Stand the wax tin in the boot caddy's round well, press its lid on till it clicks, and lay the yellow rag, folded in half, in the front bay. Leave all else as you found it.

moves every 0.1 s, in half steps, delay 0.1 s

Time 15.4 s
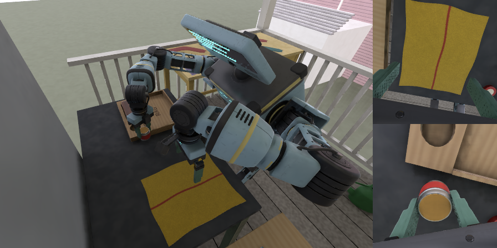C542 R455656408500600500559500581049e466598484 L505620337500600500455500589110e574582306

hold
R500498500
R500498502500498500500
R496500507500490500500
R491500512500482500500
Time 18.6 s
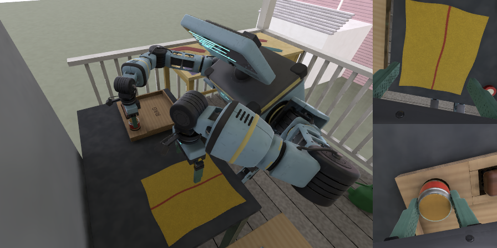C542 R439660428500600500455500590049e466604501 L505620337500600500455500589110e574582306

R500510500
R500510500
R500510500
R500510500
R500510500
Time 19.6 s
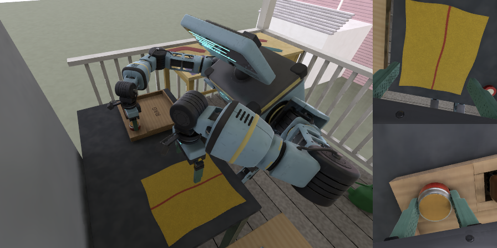C542 R439665428500600500455500590049e466606501 L505620337500600500455500589110e574582306

R500510500
R500500500
hold
hold
hold
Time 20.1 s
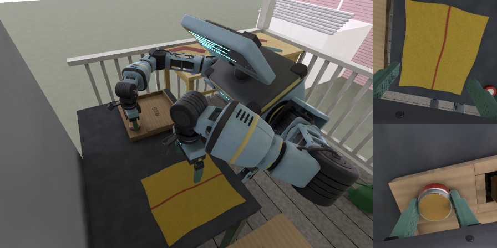C542 R439666428500600500455500590049e465607500 L505620337500600500455500589110e574582306

hold
hold
R500500500500500500526
hold
hold
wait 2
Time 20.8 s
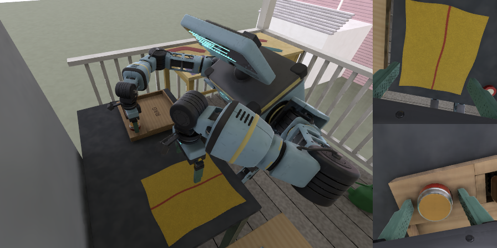C542 R439666428500600500455500590075e465607501 L505620337500600500455500589110e574582306

hold
R500488500
R502466500
R524454496500500500510
R557458489
R586472482
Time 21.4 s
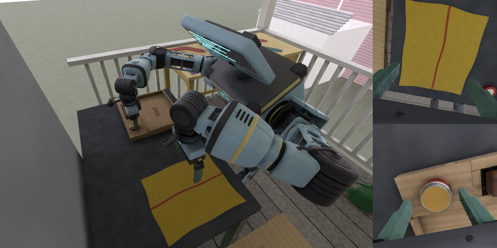C542 R441660428500600500455500590078e466604501 L505620337500600500455500589110e574582306

R600488479
R604498480e501486487
R606502477e500486484
R606502477e499490471
R608500477502500500500e499488461
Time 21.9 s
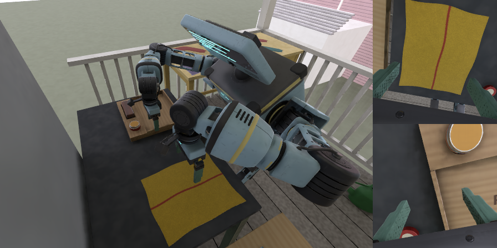C542 R464656423500600500456500590085e466600499 L505620337500600500455500589110e574582306

R608500477e500486455
R606502477e501488451
R598518479e502494446
R582540483
R559552488
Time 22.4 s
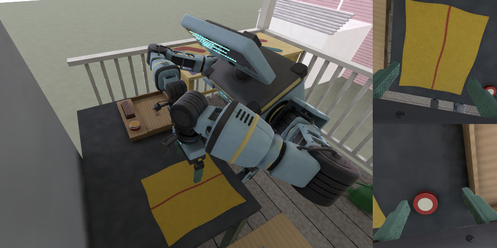C542 R496658416499600500456500590085e467597487 L506621337500600500455500589110e574582306

R529550493
R510534498
hold
R500502500
hold
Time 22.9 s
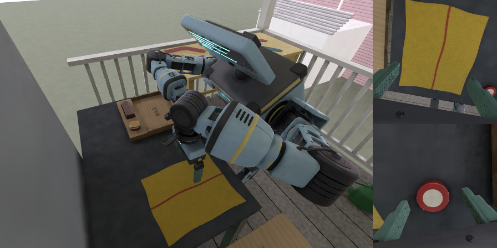C542 R504668414500600500456500590085e466602480 L505620337500600500455500589110e574582306

hold
R503508497500500500493
R509518496
R507522496
R502520500
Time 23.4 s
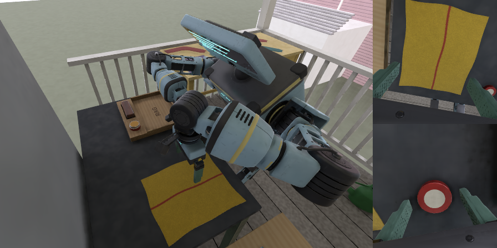C542 R505670413500600500455500590078e466603479 L505620337500600500455500589110e574582306

R500512500
R500504500
hold
R500500500500500500460
R500500500500500500460
R500500500500500500460
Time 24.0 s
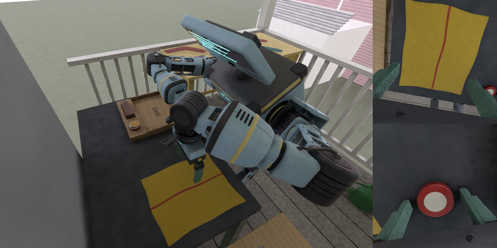C542 R505673413500600500455500590070e466605478 L505620337500600500455500589110e574582306

R500500500500500500460
R500500500500500500490
R500500500500500500490
R500496500500500500490
R500478500
R500458500
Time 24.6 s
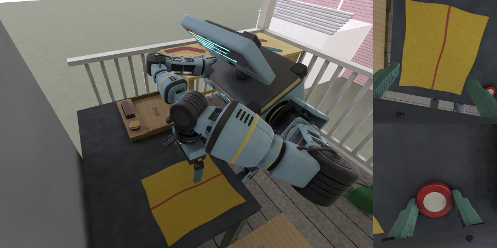C542 R505672413500600500455500590055e466604478 L505620337500600500455500589110e574582306

R500446500
R500444500e506464507
R500464500
R500488500
hold
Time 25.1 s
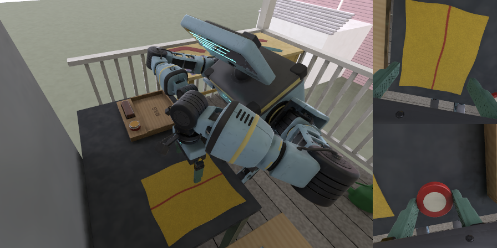C542 R505660413500600500456500590055e467597480 L506620337500600500455500589110e574583306

R500500500
R496498501
R475492506
R449486512
R424480516
R406480520
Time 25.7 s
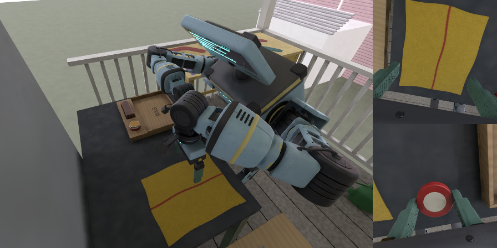C542 R500658415500600500455500590055e467597484 L506620337500600500455500589110e574583306

R398486522e499504556
R396492522e501500549
R394496523
R396500522
R394500523
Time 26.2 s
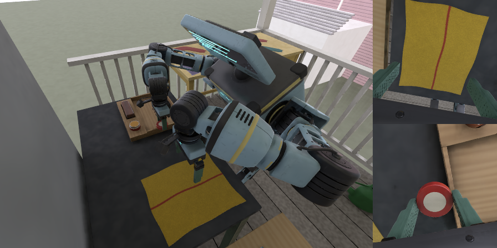C542 R472655421500600500456500590055e466599497 L505620337500600500455500589110e574582306

R398500522498500500500
R400500521
R408502519e500500498
R431508514e500502498
R457512508
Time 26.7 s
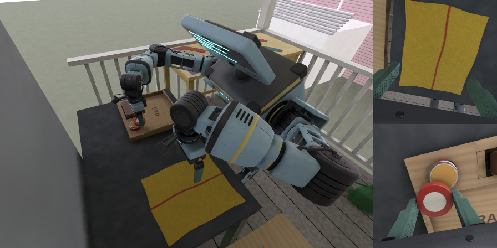C542 R444655427501600500456501590055e466602501 L505620337500600500455500589110e574582306

R478510503
hold
hold
hold
hold
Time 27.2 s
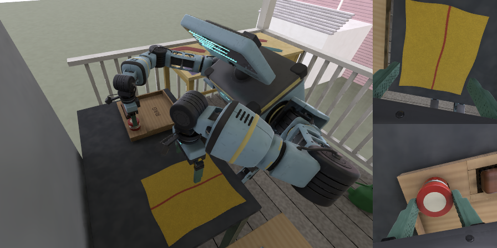C542 R439657428500600500456500590055e466603500 L506620337500600500455500589110e574582306

R500504500
R500508500
R500512500
R500510500
R500510500
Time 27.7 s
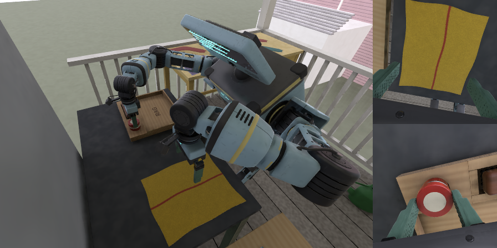C542 R439659428500600500456500590055e466604500 L505620337500600500455500589110e574582306

R500510500
R500512500
R500512500
R500512500
R500512500
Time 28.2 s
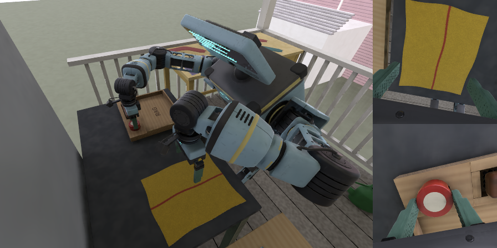C542 R439661428500600500456500590055e466605500 L506620337500600500455500589110e574582306

R500516500
R500520500
R500524500
R500528500
R500530500
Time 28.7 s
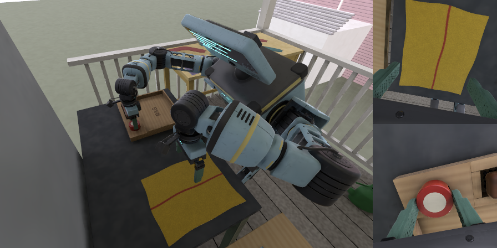C542 R439662428499600500456500590055e466605501 L506620337500600500455500589110e574582306

R500528500
R500526500
R500520500
hold
hold
R498502500500500500500
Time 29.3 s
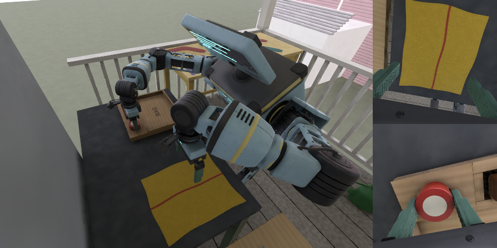C542 R439664428499600500456500590054e465606500 L506620337500600500455500589110e574582306

hold
hold
hold
R500500500
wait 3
R500500500500500500521
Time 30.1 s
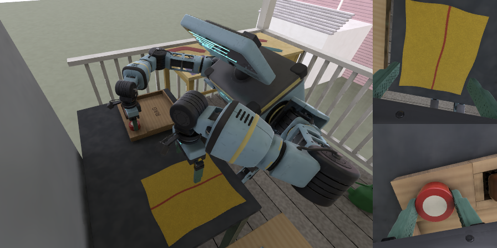C542 R439664428499600500456500590054e465606501 L505620337500600500455500589110e574582306

hold
hold
hold
R500496500
R500480500
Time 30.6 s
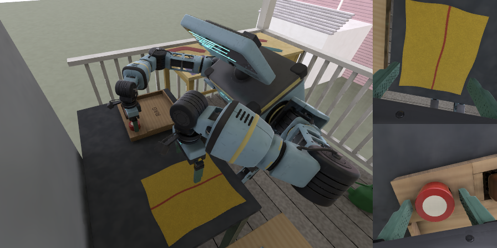C542 R439664428499600500456500590075e466606501 L505620337500600500455500589110e574582306

R502464500
R502458500
R500464500
R500480500
hold
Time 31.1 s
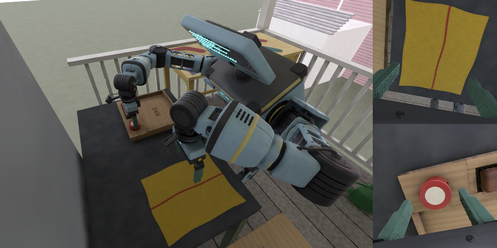C542 R439656428499600500456500590075e466603501 L506620337500600500455500589110e574582306

hold
hold
B500500506
B500500520
B500500537
B500500551
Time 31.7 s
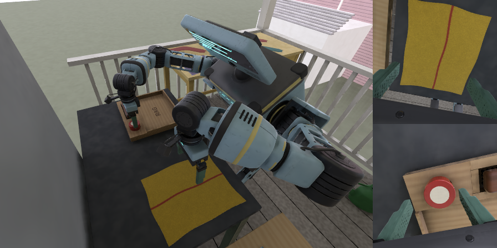C542 R439655424499600500454500589075e465603497 L508620335500600500453500588110e577582306

B500500559
B500500560
B500500553
B500500539
B500500522
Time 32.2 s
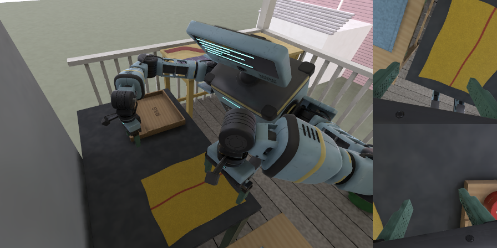C542 R446655392500600500436500577075e456603469 L532620319500600500436500576110e606582305

hold
hold
hold
hold
hold
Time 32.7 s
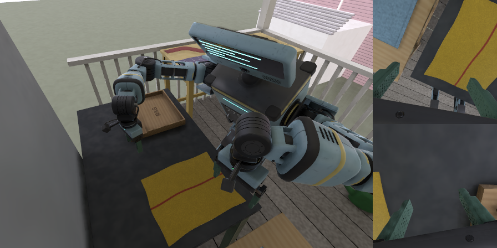C542 R448655387499600500433500575075e455603464 L537620317500600500433500574110e611582306

R504502493500512500500 L491510498500490500465
R509504486500524500500 L481520496500480500500
R511506479500530500500 L474528496500474500500
R511506477500534500500 L472530496500472500500
R513506476500536500500 L472532494500470500500
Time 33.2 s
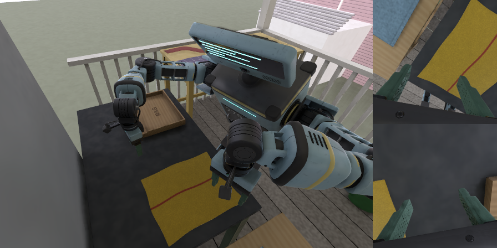C542 R450656384499600500448500585075e456603461 L533625316500600500422500563075e608583306

R513506476500536500500 L470532495500470500500
R513506476500536500500 L472532494500470500500
R513506478500536498500 L472530494500470502500
R513504478500536498500 L470530495500470502500e479502505
R513504476500536500500 L470532495500470500500
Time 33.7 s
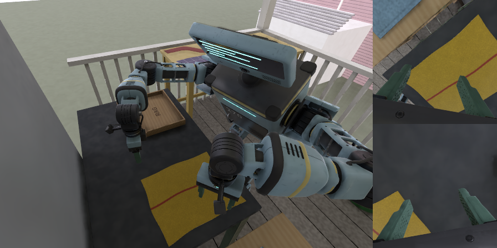C542 R454658377500600500480500598075e457603455 L525634315500600501407500538075e602586306

R513506476500536500500 L470530495498470500500
R513506476500534500500 L472532494498470500500
R513506476500534500500e509492475 L472530496500470500500
R515506476500536500500 L472532494500470500500
R513504476500536500500 L472532494500470502500
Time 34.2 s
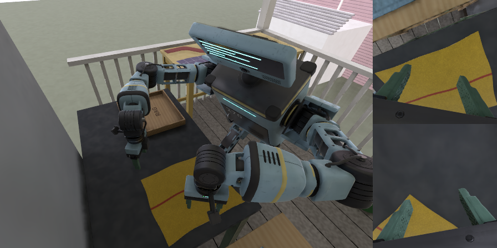C542 R458659371500600500514500599075e459603448 L517642313501600500400500510075e594588308

R513506478500536500500 L470532495500470502500
R513506478500536500500 L470530495500470500500
R513506476500536500500 L470530495500470500500
R513506476500534500500 L470532495500470500500
R513506476500534500500 L472532494498470500500
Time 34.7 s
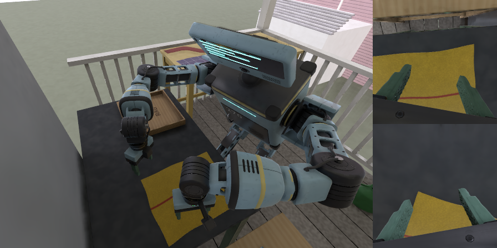C542 R461661364500600500547500588075e462603442 L509651312500600500402500481075e587592310

R513506476500536498500 L472532494498470500500
R513506476500536500500 L470530495500470502500
R513506476500534500500 L472530496500470502500
R513504478500534500500 L474528496500472500500
R512504483498530500500 L476524495500476500500
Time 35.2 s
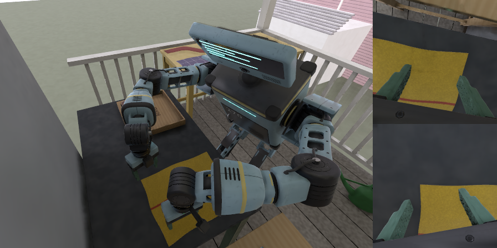C542 R465663358500600500574500567075e465604435 L501660310500600500412500453075e579596312

R507504486498522500500 L483520496500482500500
R504502491500512500500 L491510498498490500500
hold
hold
hold
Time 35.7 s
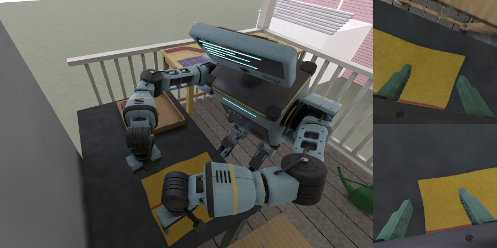C542 R466663355500600500583500556075e467604432 L498663309500600500417500444075e575599314

hold
hold
R526500514500502500500 L521500511500502500500e522490489
R552500529500506500500 L542500523500506500500e541478480
R568498537500508500500 L558498530500508500500
R576498542502508500500e489484523 L567498532502508500500
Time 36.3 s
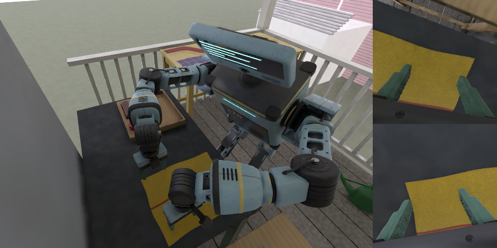C542 R474663359500600500584501554075e465603435 L504663313500600499416499446075e579597312

R580500543502508500500e492480520 L567498532502508500500e535488482
R575500540500508500500 L563500531500508500500e553492479
R564502536501506498500 L553502527500506500500e547494483
R547496526500504498500 L539498520502504500500e531492491
R526502514 L523502511e513502495
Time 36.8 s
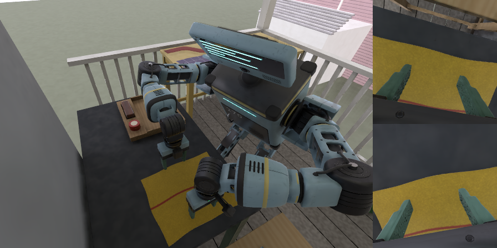C542 R493663370500600500588500548075e463599440 L520663321499600499412499452075e594593306

R507500503
R502500500502500500500 L500500498500500500500
hold
R500502500 L500504500
R498520500 L501520498
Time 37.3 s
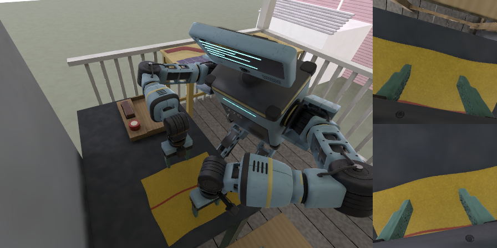C542 R495663371500600500588500547075e463598440 L522663322500600500412500453075e596593306

R497540503 L503538497
R497546503 L503546495
R498542500 L501544498
R500532500 L502532500
R500520500500500500460 L500520500500500500460
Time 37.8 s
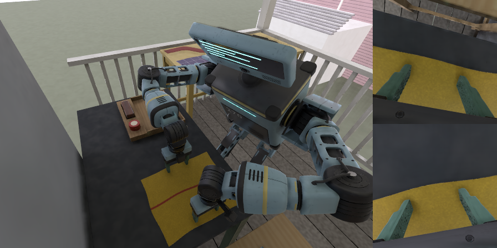C542 R495673371500600500588500548075e463603440 L523673321500600500412500452075e595598304

R500510500500500500460 L500510500500500500460
R500510498500500500490 L498510500500500500490
R500510498500500500490 L498510500500500500490
R500510500501500498490 L498510500500500500490
R502510501501500498490 L502510501500500500490
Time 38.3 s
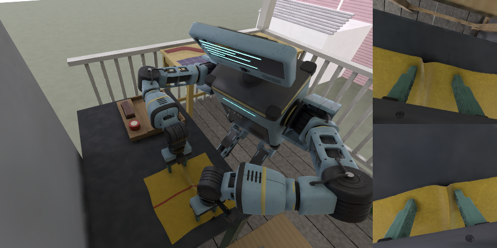C542 R495673371500600500588500548056e463604440 L523674321500600500412500452050e595598305

R500510502500500500490 L500510500500500500490
R500510502500500500490 L500510500500500500490
R500510500502500500490 L500510498500500502490
R498510500502500500490 L500510498502500500490
R498510500500500500490 L500510498502500500490
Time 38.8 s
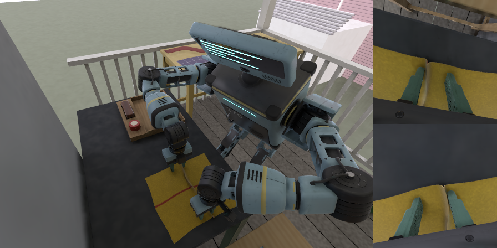C542 R495673371500600500588500548041e463604439 L523674321500600500412500452034e595598304

R498510500500500500490 L500510498500500500490
R498510500500500500490
R498510500502500500490 L500510498500500500490
R498510500502500500490 L500510498500500500490
R498508500500500500490 L500506498500500500490
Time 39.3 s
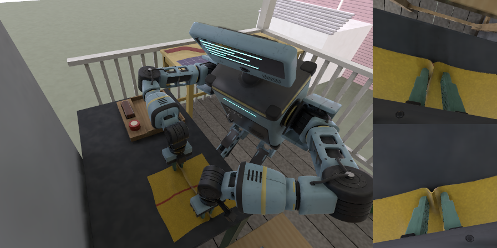C542 R495673371500600500588500548020e463604439 L523674321500600500412500452021e595599304

R498504500500500498492 L500504498500502500491
R498500500502500500494 L500500498500502500494
R498496500 L500496498500500500495
R499496502500500500500 L501494498
hold
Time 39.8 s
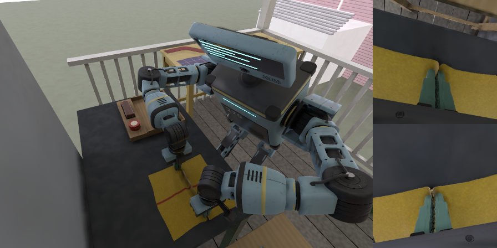C542 R495673371500600500588500548004e463604439 L523673321500600500412500453003e595598304

hold
hold
R498470500 L500472498e501482504
R498438500 L500440500e510464506
R500414502 L500414502e512458507
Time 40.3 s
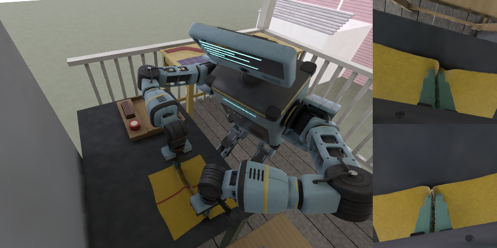C542 R495668371500600500588500548004e462603440 L523668321500600500412500453003e596597305

R502404501 L500404502e511458510
R500398500 L500400500e509456512
R500398500 L500400500e507460513
R500398500 L500400500e506458515
R502404501 L500404500
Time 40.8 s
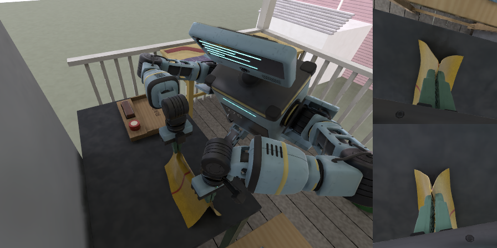C542 R495641371500600500588500548004e465590442 L523642321500600500412500453003e598585307

R500418500 L500416500
R500436500 L500436500
R500466500 L500466500
hold
hold
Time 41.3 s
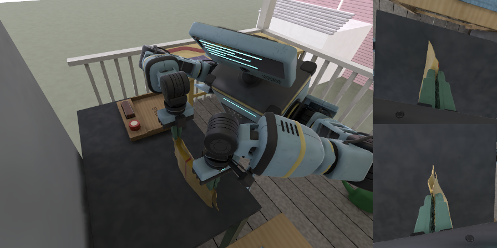C542 R495625371500600500588500548004e468581443 L523625321500600500412500453003e599578311

hold
hold
R500500500 B500500497
B500498488
B500496475
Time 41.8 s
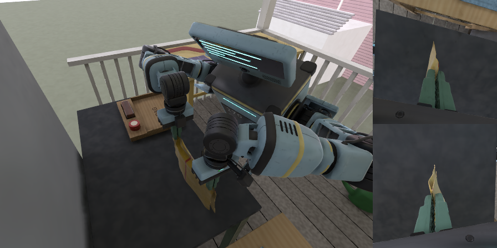C542 R495625371500600500588500547004e468581443 L523625321500600500412500453003e598578311

B499495463
B499494452
B499492442
B499491435
B499491429
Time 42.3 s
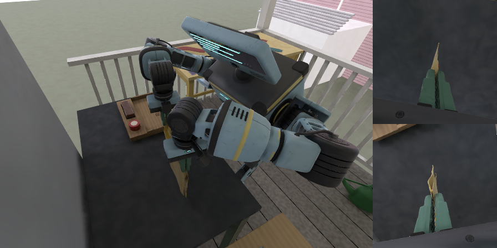C542 R482625393500600500595500531004e468581465 L500625339500600500405500469003e576578314

B499490426
B498490425
B498490427
B499491430
B499492436
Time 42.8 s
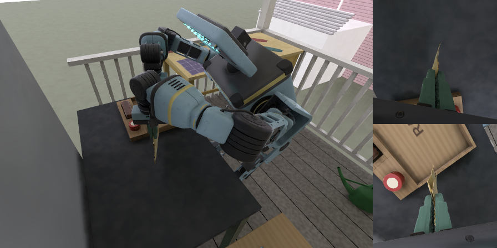C542 R470625431500600500600500503004e476582504 L472625374500600500400500497003e539578329

B499492443
B499493453
B499495464
B500497477
B500499490
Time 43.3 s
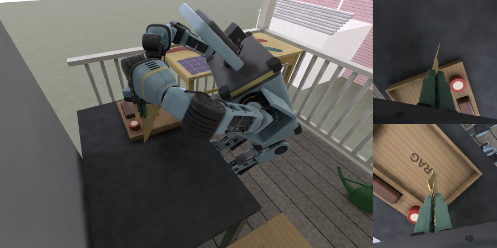C542 R468625458500600499599500485004e489582530 L460625401500600500401500515003e515578346

hold
hold
hold
hold
hold
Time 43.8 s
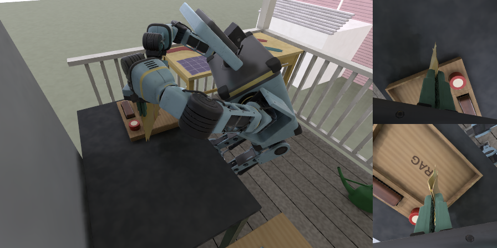C542 R468625458500600500599500484004e490581531 L460625402500600500401500516003e513578347

hold
hold
hold
hold
hold
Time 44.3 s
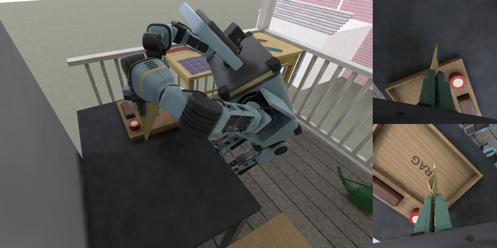C542 R468625459500600500599500484004e490581531 L459625402500600500401500516003e513578347

hold
hold
hold
hold
hold
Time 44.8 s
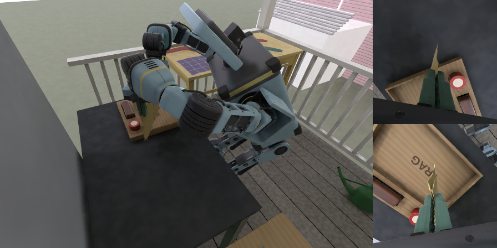C542 R468625459500600500599500484004e490581531 L459625402500600500401500516003e513578347

hold
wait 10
R482500512500492500500 L498500511500492500500
R463500527500484500500 L495500524500484500500
R442500542500476500500 L491500539500476500500
R425500550500470500500 L487500550500470500500
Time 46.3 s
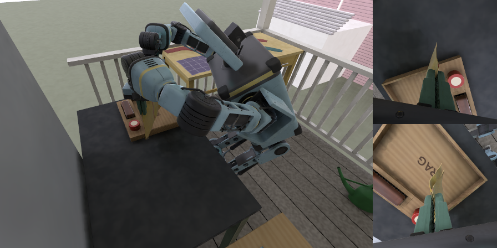C542 R462625462500600500600500492004e490583533 L459625405500600500400500508003e512577349

R418500554500466500500 L487502558500466500500
R416500554498464500500 L488502562500464500500
R416500553499462502500 L489500566500464500500
R419502548500464502500 L487502567500464500500e484488561
R422512543500466502500 L486512565500466500500
